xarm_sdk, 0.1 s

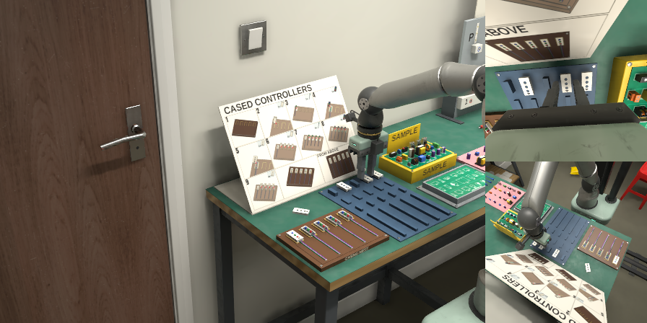R 543 -27 28, 0 0 -100, 0 -100 0, 28. Camera -548 1130 857, 74 -50 -45, -56 -83 -2
arm.set_servo_cartesian([543.0, -27.2, 28.4, -179.7, -0.1, 0.1])
arm.set_gripper_position(214)

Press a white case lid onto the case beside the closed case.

arm.set_servo_cartesian([542.9, -27.2, 21.4, -179.7, -0.1, 0.1])
